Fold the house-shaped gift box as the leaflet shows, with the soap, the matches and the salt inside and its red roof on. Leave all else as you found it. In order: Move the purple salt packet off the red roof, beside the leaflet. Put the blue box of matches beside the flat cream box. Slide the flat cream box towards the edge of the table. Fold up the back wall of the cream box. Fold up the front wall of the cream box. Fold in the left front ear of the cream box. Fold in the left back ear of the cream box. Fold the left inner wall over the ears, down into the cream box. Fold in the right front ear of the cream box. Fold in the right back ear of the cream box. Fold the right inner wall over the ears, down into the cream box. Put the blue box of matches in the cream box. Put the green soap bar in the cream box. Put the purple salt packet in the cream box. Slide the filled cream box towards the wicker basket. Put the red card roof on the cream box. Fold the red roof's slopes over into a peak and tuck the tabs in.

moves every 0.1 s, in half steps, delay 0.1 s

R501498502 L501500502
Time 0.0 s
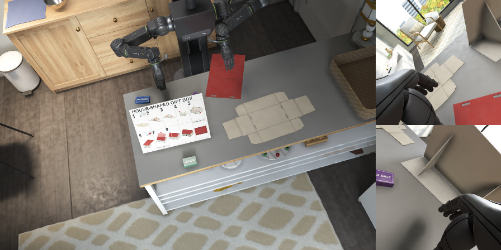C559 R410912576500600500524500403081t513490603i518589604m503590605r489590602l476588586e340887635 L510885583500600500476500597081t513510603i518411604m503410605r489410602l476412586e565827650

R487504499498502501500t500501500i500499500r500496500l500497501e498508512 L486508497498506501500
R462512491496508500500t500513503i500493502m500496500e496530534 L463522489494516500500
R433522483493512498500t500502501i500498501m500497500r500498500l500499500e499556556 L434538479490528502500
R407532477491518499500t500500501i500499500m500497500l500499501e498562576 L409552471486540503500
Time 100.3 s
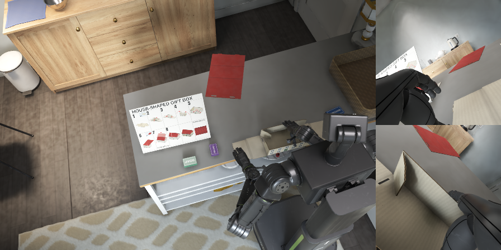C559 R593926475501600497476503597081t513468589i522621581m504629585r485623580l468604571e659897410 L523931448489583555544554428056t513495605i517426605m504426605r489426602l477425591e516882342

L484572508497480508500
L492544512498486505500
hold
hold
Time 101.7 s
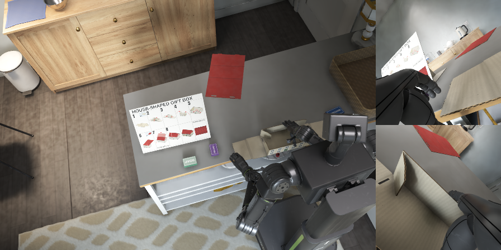C559 R593926475501600497476503597081t513468589i522621581m504629585r485624580l468604571e659897410 L519941449480583552550555432056t513495605i517426605m504426605r489426602l477425591e522887345

R502504499
R500500500502500499500
R500498500i501500499r500499500
Ri501503496
Ri502504493
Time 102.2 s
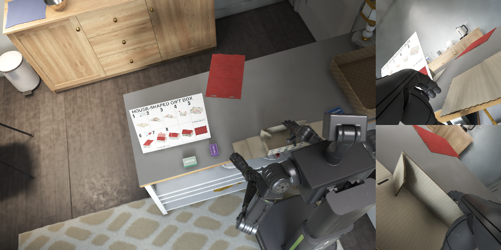C559 R593926475501600497476503597081t513468589i523621580m504629585r485622582l468604571e659897410 L519941449480583552550555432056t513495605i517426605m504426605r489426602l477425591e522887345

Ri501501497r500503496
Ri500498502r499505493
Ri499498504
Rr500504495
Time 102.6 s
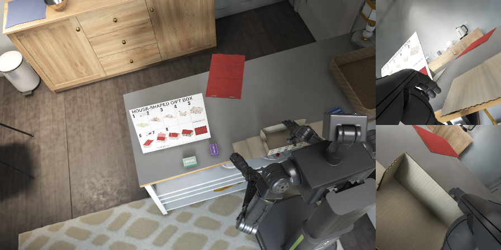C559 R593926475501600498476503597081t513468589i523622579m504629585r485625578l468604571e659897410 L519941449480583552550555432056t513495605i517426605m504426605r489426602l477425591e522887345

Rm500499501r501500500
Rm500499502r500497503
Ri500499501m500498503r500496505
hold
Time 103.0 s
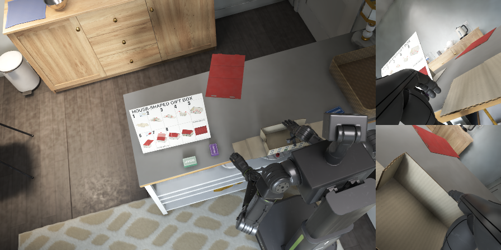C559 R593926475501600498476502597081t513468589i523621581m504629586r485623580l468604571e659897410 L519941449480583552550555432056t513495605i517426605m504426605r489426602l477425591e522887345

R502504499
Ri499499501m500497503r500499501
Rm500497502
Rm500499500
Ri499499500
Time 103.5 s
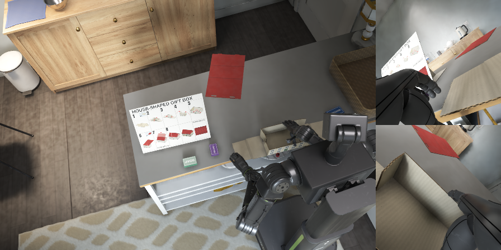C559 R593926475501600498476502597081t513468589i522620581m504628587r485622582l468604571e659897410 L519941449480583552550555432056t513495605i517426605m504426605r489426602l477425591e522887345

R502504499
Ri501500500m500501500
Ri501500501m500500501
R502506499i501498504r500499502
R502510499i500499502
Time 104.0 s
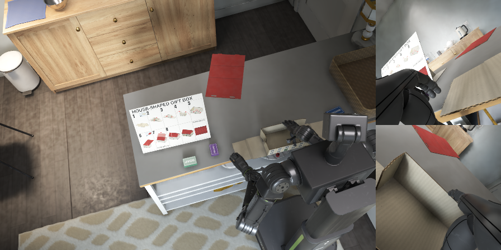C559 R593926475501600498476502597081t513468589i523621581m504629585r485622581l468604571e659897410 L519941449480583552550555432056t513495605i517426605m504426605r489426602l477425591e522887345

R502514499498500501500r501498503
R504516499
R504518499
hold
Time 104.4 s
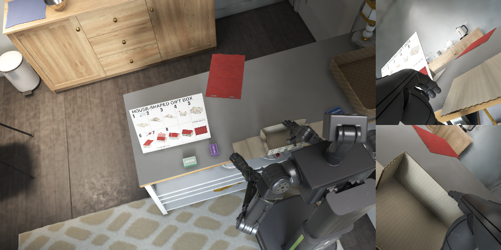C559 R594926475500600498476502597081t513468589i523621581m504630585r486623581l468604571e659897409 L519941449480583552550555432056t513495605i517426605m504426605r489426602l477425591e522887345

Ri500501498m500499501r499501498
R503516501i500504494m499498502r498504494
Ri499504493m499496503r498504493
R503514501497500499500i499504493m499494505r497504493
Ri500504493m499492508r498504493
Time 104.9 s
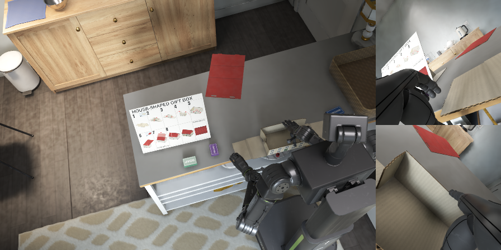C559 R594926475501600497475503597081t513468589i523624578m504631583r485625578l468604571e659897409 L519941449480583552550555432056t513495605i517426605m504426605r489426602l477425591e522887345

Ri501504493m499492509r500502497
hold
hold
R501508502i500496506m501503498r501496505
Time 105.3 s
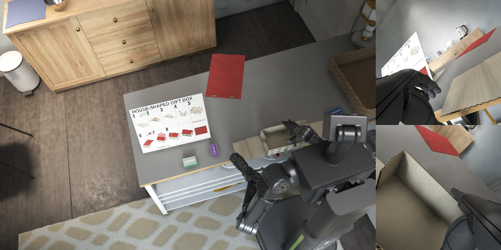C559 R594927475501600496475504597081t514468589i523627573m503627587r484627575l468604571e659897410 L519941449480583552550555432056t513495605i517426605m504426605r489426602l477425591e522887345

R501506504
R500502504503500501500m502503497
R500500506r501503496
Ri501502496m500499500r501505493
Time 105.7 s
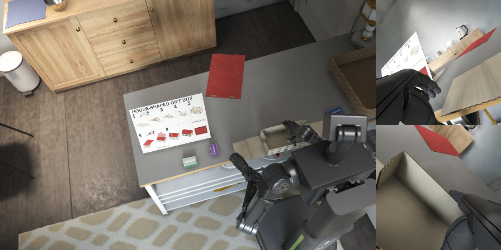C559 R594926475501600496475504597081t514468589i523622579m504630584r485623581l468604571e659897410 L519941449480583552550555432056t513495605i517426605m504426605r489426602l477425591e522887345

Ri501504493
R501506502
R503508501
R502510499500500500500i500498502m499499502r500495506
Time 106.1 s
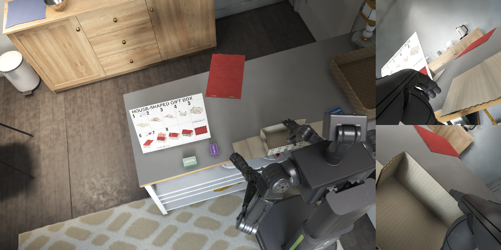C559 R594926476501600497475503597081t513468589i523624577m504629584r485627575l468604571e659897410 L519941449480583552550555432056t513495605i517426605m504426605r489426602l477425591e522887345

R502512499m499497504
Ri500499501m498495507
Ri500503496m499498502r499503496
Ri500505493m500501499r498505493
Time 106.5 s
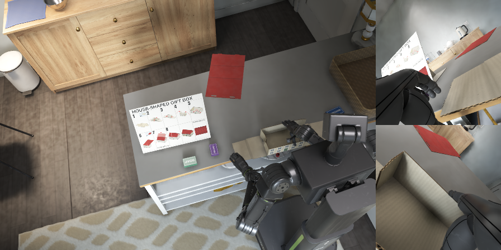C559 R593926476501600497475503597081t513468589i523622580m503628587r486622582l468604571e659897410 L519941449480583552550555432056t513495605i517426605m504426605r489426602l477425591e522887345

Rm501504495
Ri500499501m502505493r500500499
hold
Ri500495507m500499501r501495506
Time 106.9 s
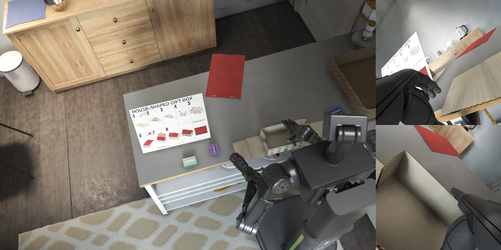C559 R594927476501600496475504597081t513468589i523626574m503633581r484626576l468604571e659897410 L519941449480583552550555432056t513495605i517426605m504426605r489426602l477425591e522887345

Ri499491510m500499500r501494508
Ri499488512m500501498r502493509
Ri499489511m500505493r502493508
Ri499490510m500503496r502494507 L501502502
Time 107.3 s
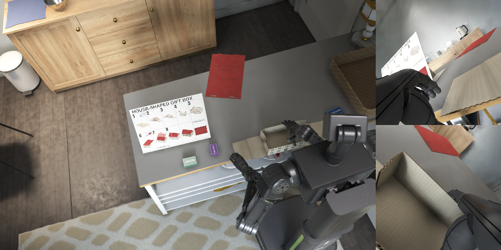C559 R593926476501600496475504597081t513468589i522620582m504631584r485621583l468604571e659897410 L519941449480583552550555432056t513495605i517426605m504426605r489426602l477425591e522887345

Ri499493508m500499501r501496504 L498502516
L494502533
L493498537
Ri500504495m500497503r499505494 L494492533
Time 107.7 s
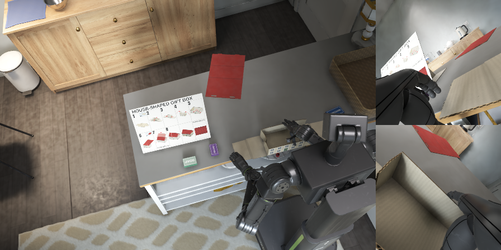C559 R593926476501600498475502597081t513468589i522618584m504631583r486619585l468604571e659897410 L519941451479583552550555432056t513495605i517426605m504426605r489426602l477425591e522888347

Ri500505494r498505494 L498474522
Ri500504494r498505493 L499452513501502497500
Ri500504493r498504493 L503428507504508490500
Ri501504493r499504493 L507414506508514477500e437460478
